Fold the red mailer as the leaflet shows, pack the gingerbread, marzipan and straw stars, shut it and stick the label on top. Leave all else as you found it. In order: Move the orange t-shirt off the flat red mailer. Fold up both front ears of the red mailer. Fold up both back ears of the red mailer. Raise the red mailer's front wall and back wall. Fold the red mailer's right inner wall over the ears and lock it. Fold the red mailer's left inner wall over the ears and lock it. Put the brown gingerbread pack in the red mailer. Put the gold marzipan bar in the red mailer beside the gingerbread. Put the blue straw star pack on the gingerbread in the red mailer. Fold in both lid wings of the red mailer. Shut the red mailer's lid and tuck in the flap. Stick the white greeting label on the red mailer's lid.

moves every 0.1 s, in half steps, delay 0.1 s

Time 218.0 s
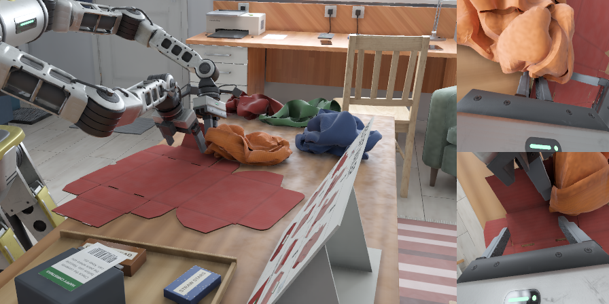C520 R467623598526588541585500447100e431571507 L483625606508586449452458423013e419548659

R502512501 L469490525496500502500
R500524500 L470492524
R497526501 L481496514
R498520499
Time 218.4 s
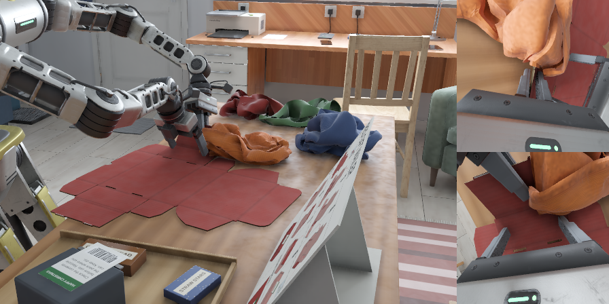C520 R468626598526588540584500446100e430572507 L476623611508585447453456423013e413546665

R500510500
hold
R500502500
hold
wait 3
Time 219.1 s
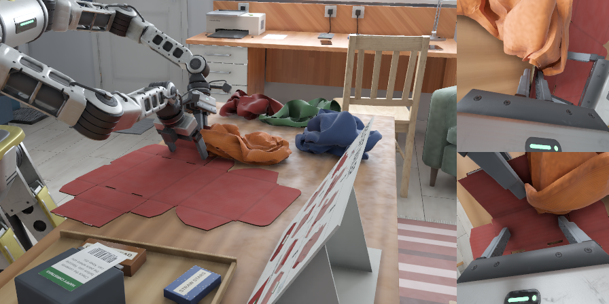C520 R468628598526588541584500446100e429573507 L476623611507585447453456423013e412546665

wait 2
R500508500 L496490509486492500513
R500512500 L491478518474482500517
R500512500 L487472530473478490500
L486470532477480480500
